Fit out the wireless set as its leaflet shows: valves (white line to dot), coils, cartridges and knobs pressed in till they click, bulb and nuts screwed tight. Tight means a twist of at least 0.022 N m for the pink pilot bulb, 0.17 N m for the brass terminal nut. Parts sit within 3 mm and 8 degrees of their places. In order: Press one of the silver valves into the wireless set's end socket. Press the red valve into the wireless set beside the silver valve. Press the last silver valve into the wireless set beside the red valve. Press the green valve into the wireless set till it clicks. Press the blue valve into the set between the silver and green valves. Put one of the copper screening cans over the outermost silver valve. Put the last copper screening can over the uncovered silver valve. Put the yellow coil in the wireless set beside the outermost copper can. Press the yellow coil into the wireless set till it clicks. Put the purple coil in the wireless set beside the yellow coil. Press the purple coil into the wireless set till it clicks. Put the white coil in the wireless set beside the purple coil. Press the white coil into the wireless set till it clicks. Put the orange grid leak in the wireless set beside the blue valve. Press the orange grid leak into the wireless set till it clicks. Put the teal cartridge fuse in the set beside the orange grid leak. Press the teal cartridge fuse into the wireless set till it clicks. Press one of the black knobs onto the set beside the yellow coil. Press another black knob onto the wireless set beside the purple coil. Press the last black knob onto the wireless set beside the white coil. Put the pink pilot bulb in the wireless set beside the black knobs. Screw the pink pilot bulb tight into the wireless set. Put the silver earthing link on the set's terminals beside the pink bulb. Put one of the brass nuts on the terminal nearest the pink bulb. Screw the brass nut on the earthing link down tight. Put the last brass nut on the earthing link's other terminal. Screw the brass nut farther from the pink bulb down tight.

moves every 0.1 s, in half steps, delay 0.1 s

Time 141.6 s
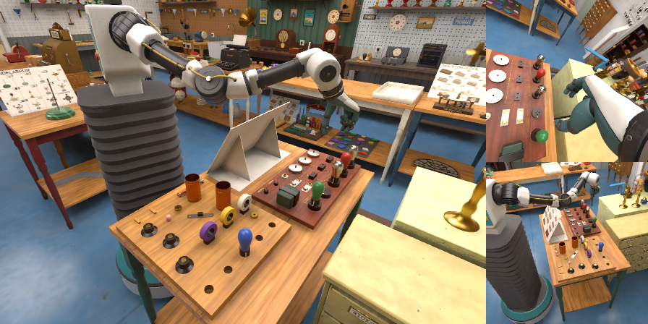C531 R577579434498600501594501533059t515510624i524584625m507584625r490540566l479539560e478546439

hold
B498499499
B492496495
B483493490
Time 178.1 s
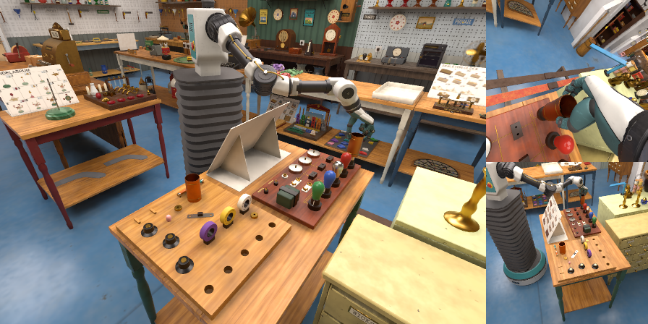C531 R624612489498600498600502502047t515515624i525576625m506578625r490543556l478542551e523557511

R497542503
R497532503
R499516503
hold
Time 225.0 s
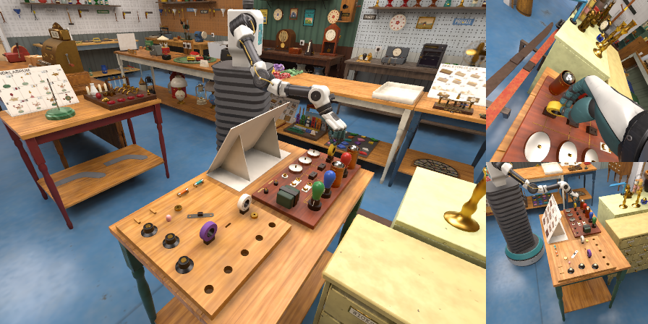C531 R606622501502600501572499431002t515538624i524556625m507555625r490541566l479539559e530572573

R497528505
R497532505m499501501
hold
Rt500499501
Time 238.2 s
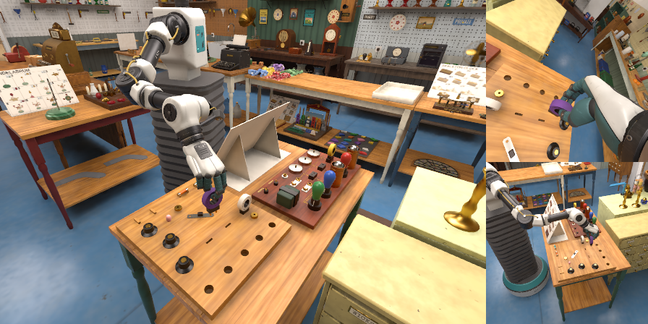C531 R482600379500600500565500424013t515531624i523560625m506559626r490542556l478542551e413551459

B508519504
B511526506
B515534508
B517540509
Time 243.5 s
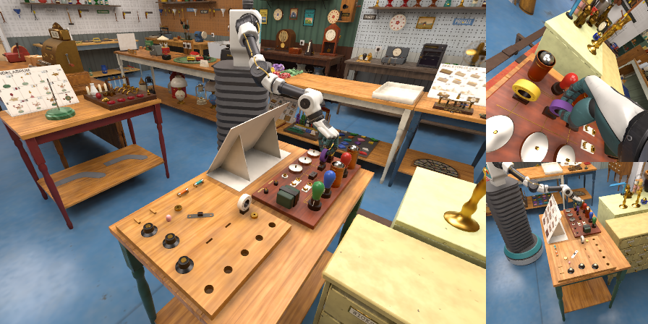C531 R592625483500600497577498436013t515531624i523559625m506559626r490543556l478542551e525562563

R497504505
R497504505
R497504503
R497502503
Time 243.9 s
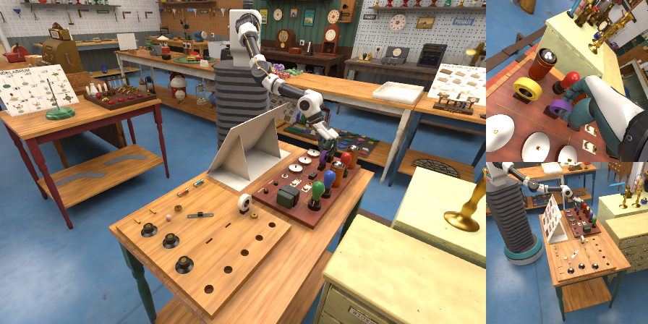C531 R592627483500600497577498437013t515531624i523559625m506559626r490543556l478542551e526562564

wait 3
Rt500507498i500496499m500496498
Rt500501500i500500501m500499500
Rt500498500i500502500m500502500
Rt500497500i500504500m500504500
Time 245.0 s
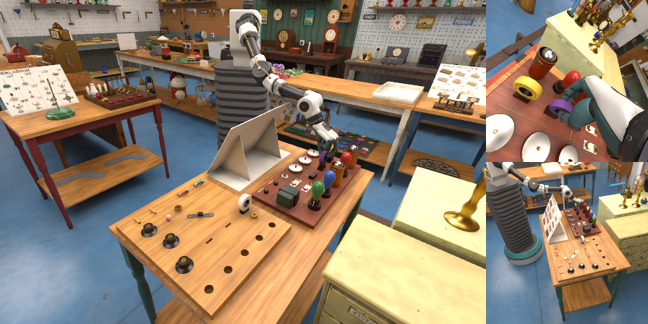C531 R592627483500600497577498436022t515527624i524564626m507564626r490543556l478542551e527562564

Rr500499507l501497504
R497494505r500499505l501499505
R497488505r500499504
R495478504l500500503
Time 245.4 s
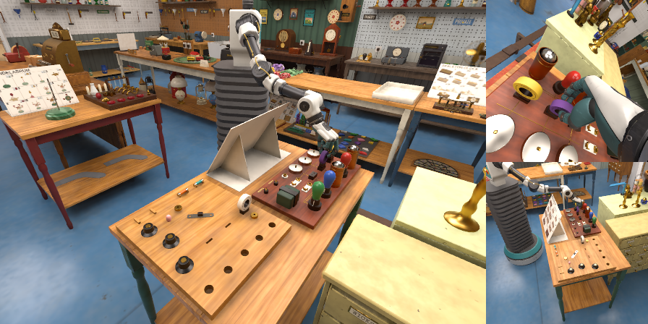C531 R592627483500600497577498436022t515528624i524566626m507566626r490541564l479539557e527562564

R495468504r500500501
R495466504r500500501
R497472505
hold
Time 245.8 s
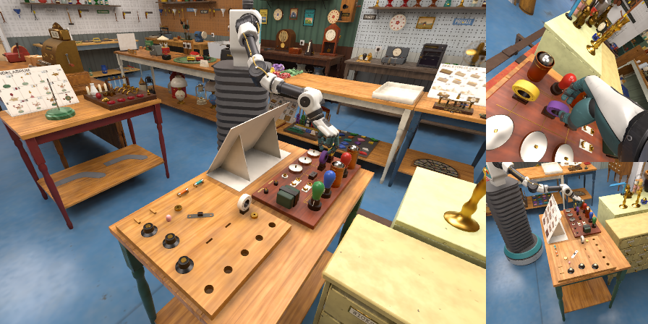C531 R592622483500600496577498436022t515528624i524566626m507566626r490540565l478539559e523561563

R497492505
hold
hold
Rt500504501i500494500m500494500
hold
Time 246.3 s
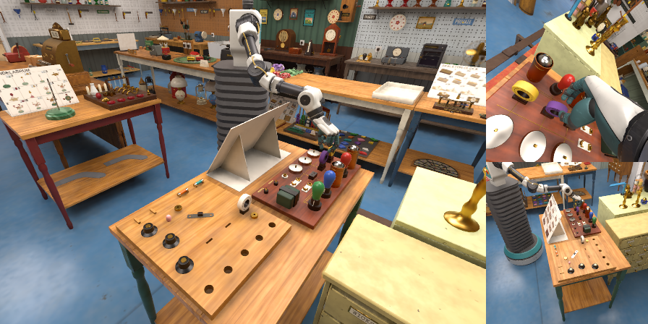C531 R592621483500600497577498436022t515528624i524566626m507566626r490540566l478539559e522561562

Rt500504500i500493499m500494499
Rt500506500i500494500m500495500
Rt500506500i500496500m500496500
Rt500502500i500499500m500499500
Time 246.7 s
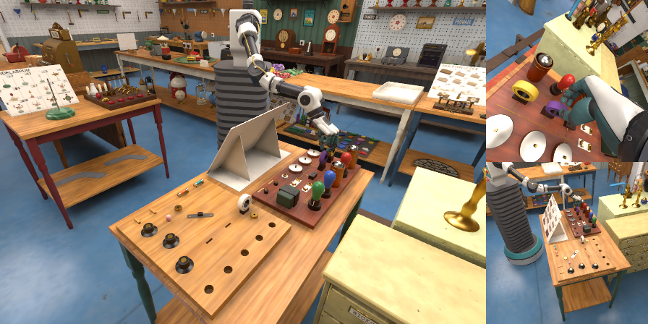C531 R592621483500600497577498436009t515534625i524558626m507558625r490540566l478539559e522561562

Rt501507497i499496498m499496498r500500499
R499500504t500501500i500499500m500499500r500500501
R499504504r500500501
R499508503i500502501
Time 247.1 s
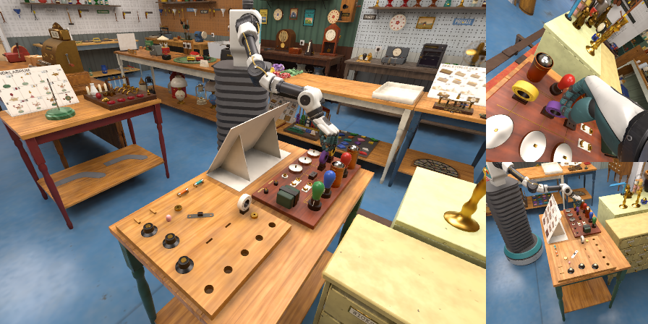C531 R592621484500600497577498436000t515540623i523554625m506554625r490540565l478539559e522561562

R497508503i500501500m500501500
R497512505
R497516503
R497520503m500501501
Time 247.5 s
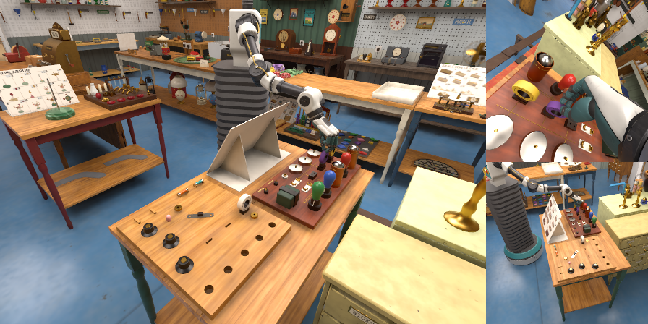C531 R592622484501600496577497437002t515539624i524556625m506555625r490540566l478539559e523561563

R497524503
R497528505m500501501
R497532505t499498500m500502501
hold
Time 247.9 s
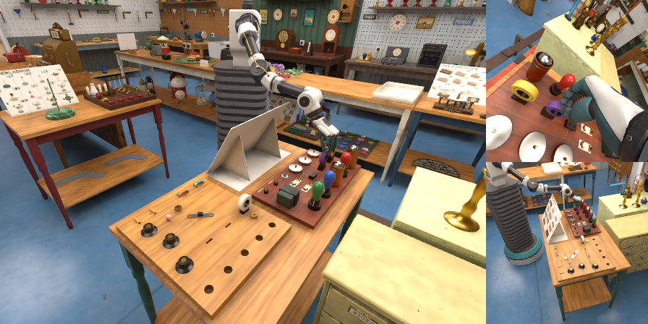C531 R592622483501600496577496437001t515539624i524556625m506555625r490540566l478539559e525561563

R497532505t499498500
hold
Ri500499500m500502501
Rt500505499i499496499m500498500r500500499
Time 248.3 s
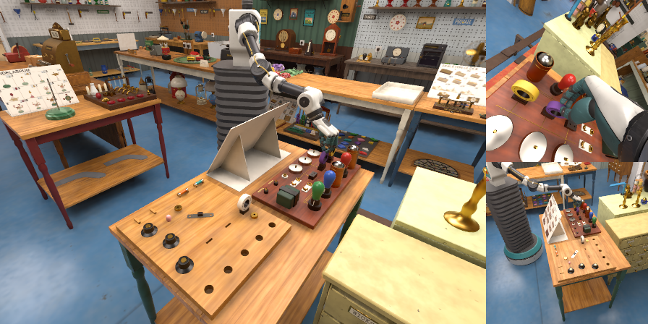C531 R592623483501600496577497436003t516538624i524556625m506555624r490540566l478539559e526561563

R497524505t500504499i500498499m500501500
R497510505t500496500i500506500m500506500
R497490505t499488501i501515501m500513501
R498466507500498500500t499485502i501516501m500515502r500500501l500500501
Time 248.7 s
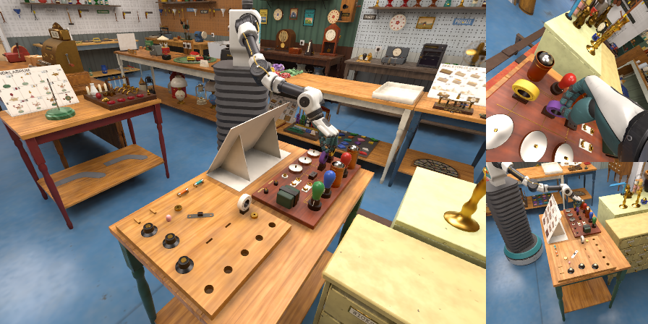C531 R592623483500600497577498436004t516538623i523557625m506558624r490540566l478539559e525561563

R498450520500492500500t499485501i500510500m500511501
R497454543503484501500t500494500m500504500
R495472548504484501500
R495486529
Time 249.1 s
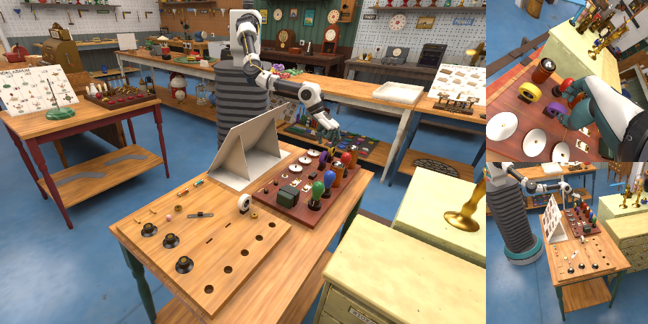C531 R592616488499600497581499442033t515523624i524570625m506571625r490540566l478539560e516560560

hold
hold
hold
hold
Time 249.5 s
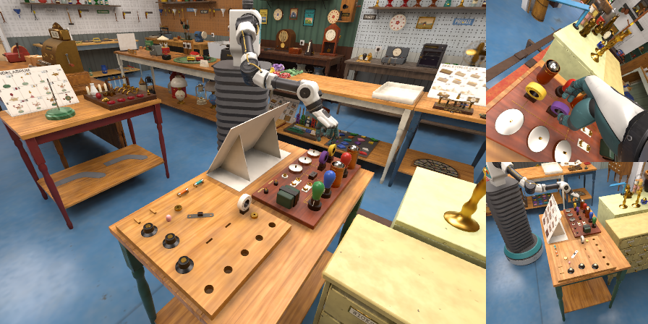C531 R591615490500600499583499444033t515523624i524570625m506571625r490540566l478539560e512558559

R499496504
hold
R499498504
hold
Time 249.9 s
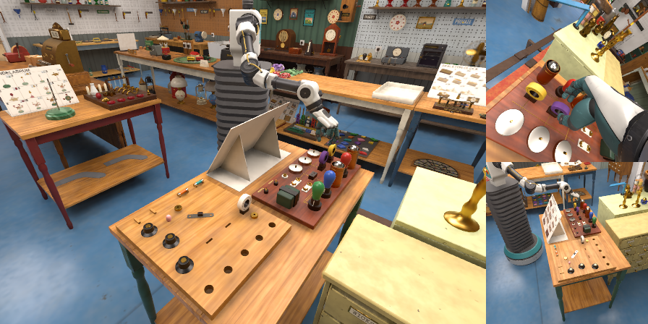C531 R591615490500600499583499444033t515523624i524570625m506571625r490540566l478539560e512559559

hold
hold
hold
B499498499
B498495498
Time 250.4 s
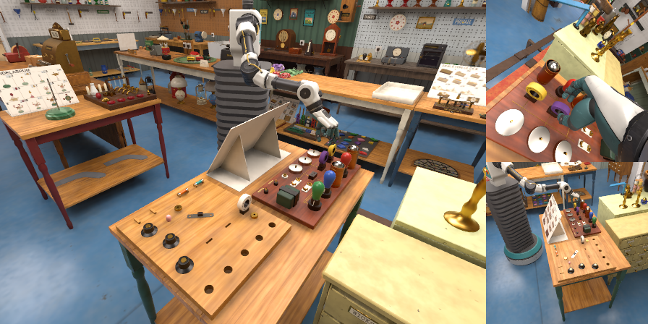C531 R591616490500600499583499444033t515523624i524570625m506571625r490540566l478539560e513559559

B497491497
B495487496
B493483495
B492480494
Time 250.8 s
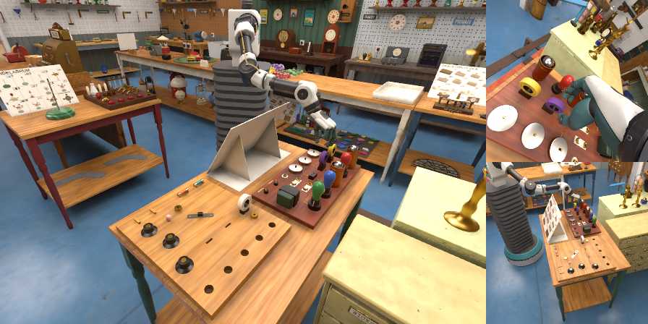C531 R587616485500600499582499443033t515523624i524570625m506571625r490540566l478539560e510559556

B491477493
B489474492
B488471491
B488469490
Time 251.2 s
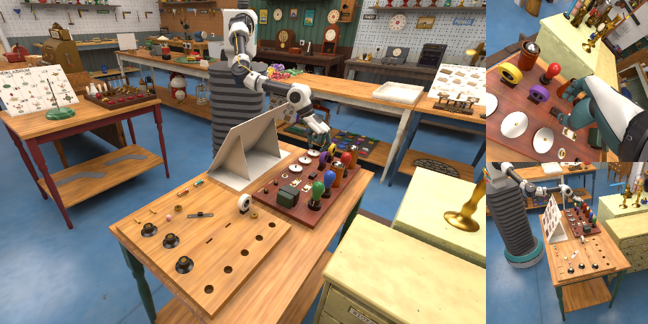C531 R577616473500600499581499441033t515523624i524570625m506571625r490540566l478539560e502559547

B487467489
B486465488
B485463488
B484462488
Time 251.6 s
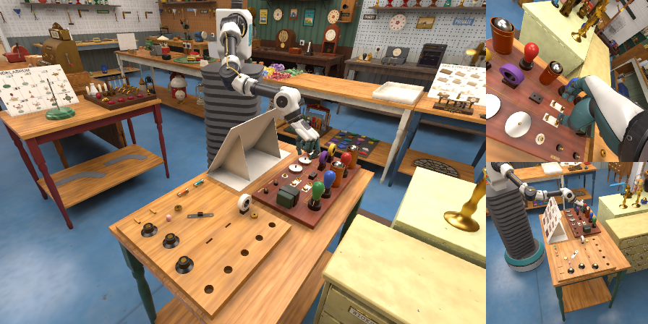C531 R562616457500600499579499438033t515523624i524570625m506571625r490540566l478539560e489559533

B484462488
R499494504 B484461488
B484461487
B485462487
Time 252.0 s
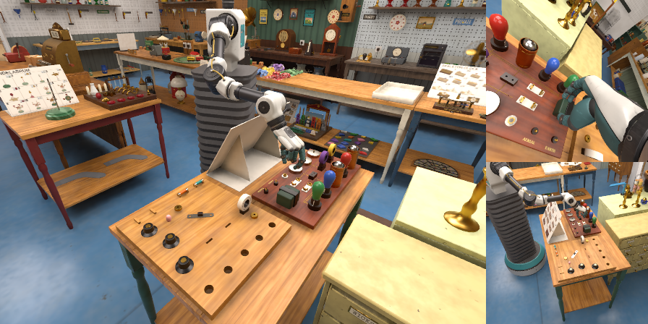C531 R544616440500600499576499435033t515523624i524570625m506571625r490540566l478539560e475559519

B485462488
B485463489
B486466489
B487467489
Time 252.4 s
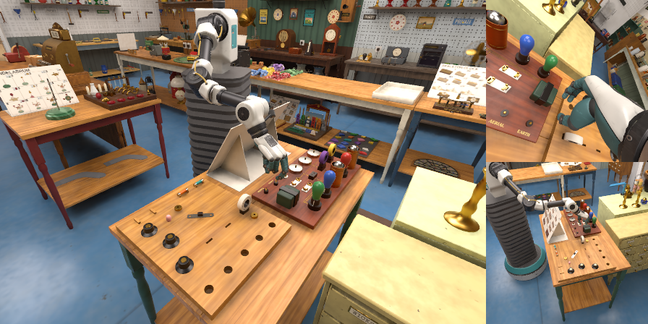C531 R526616424500600499574499433033t515523624i524570625m506571625r490540566l478539560e460559505

B487469490
B488472491
B490475492
B492478493
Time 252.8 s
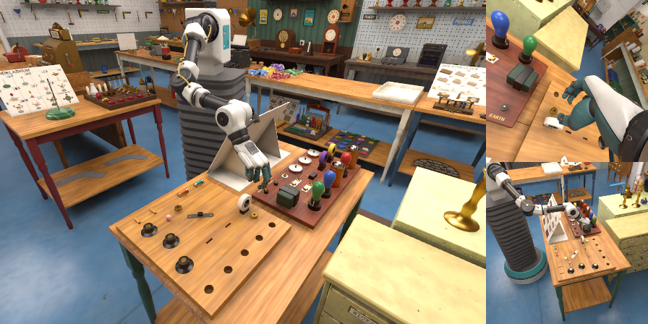C531 R511616411500600499572499430033t515523624i524570625m506571625r490540566l478539560e447559494

B492480494
B493484495
B495488496
B497492497
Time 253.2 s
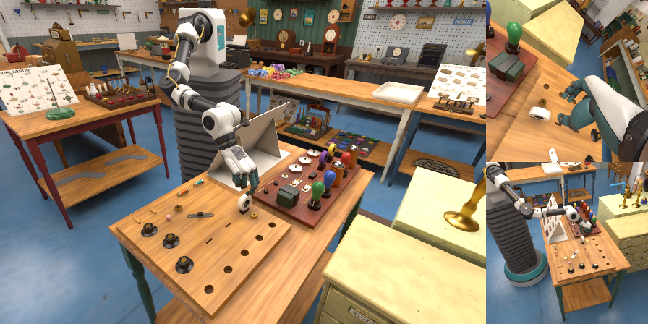C531 R502616404500600499571499429033t515523624i524570625m506571625r490540566l478539560e438559487

B499496498
hold
hold
hold
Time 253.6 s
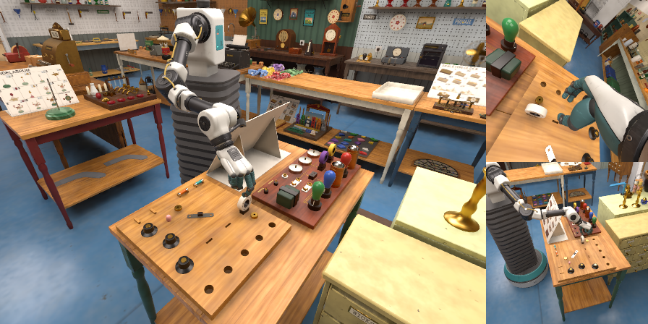C531 R500615403500600499570499429033t515523624i524570625m506571625r490540566l478539560e436559486

hold
hold
hold
hold
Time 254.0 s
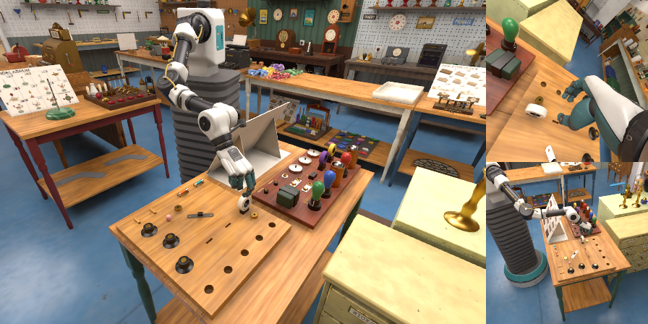C531 R500616403500600499570499429033t515523624i524570625m506571625r490540566l478539560e436559486

hold
R510504528500492500500t500498500i500503500m500503500
R516512549502486499500
R518514555502484499500
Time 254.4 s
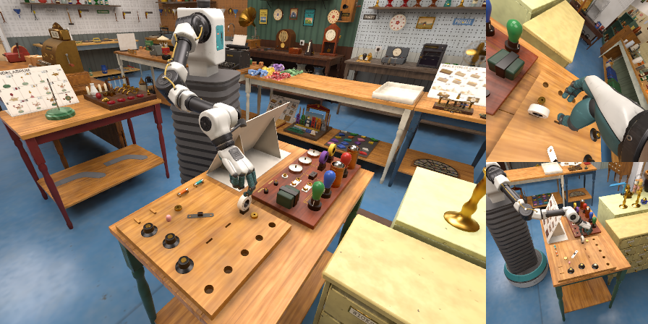C531 R502617406500600499573500431035t515522624i524572625m506572625r490540566l478539560e436559486

R515510544502488499500
R509504527500492500500
hold
hold
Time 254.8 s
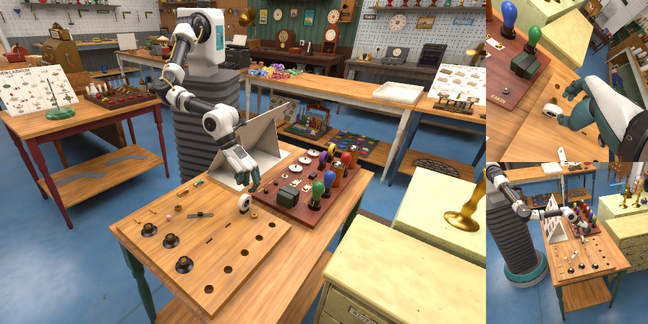C531 R504619413500600499578500437037t515521624i524573625m506574625r490540566l478539560e432560487

hold
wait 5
R498496501
hold
hold
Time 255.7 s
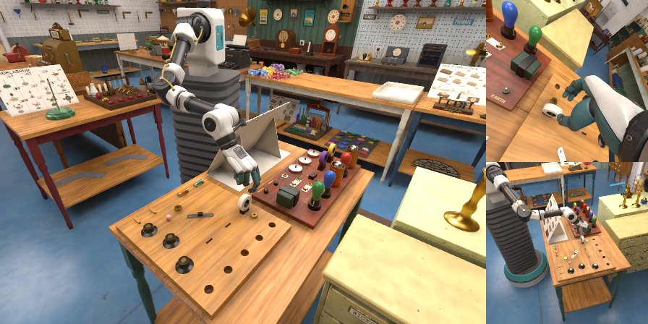C531 R504619412500600500578500437038t515521624i524573625m506574625r490540566l478539560e432560487

hold
R501518504
R501538504
R499548504502500499500
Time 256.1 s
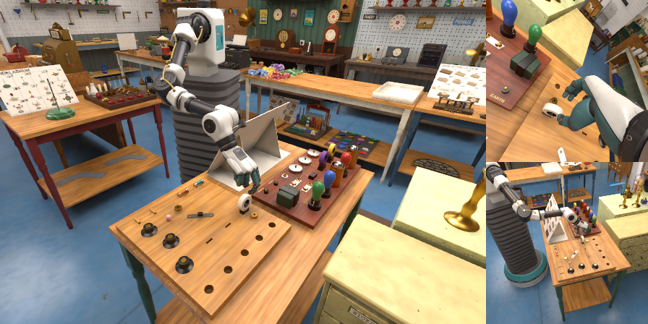C531 R504621412500600500578500437038t515521624i524573625m506574625r490540566l478539560e432561488

R501540502
R499534503
R499526503
R499514503
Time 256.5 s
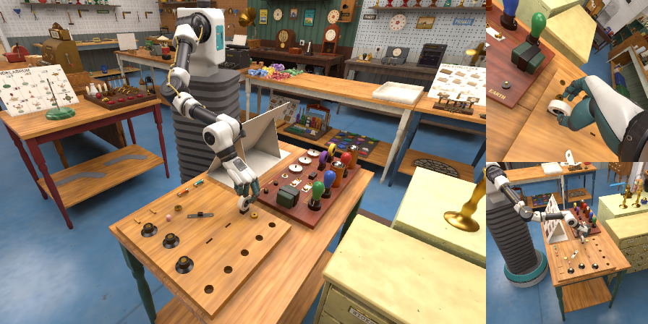C531 R504630412500600501578500437038t515521624i524573625m506574625r490540566l478539560e438565490

hold
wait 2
Rt500505500i500496500m500495500
hold
Rt500505500i500496500m500495500
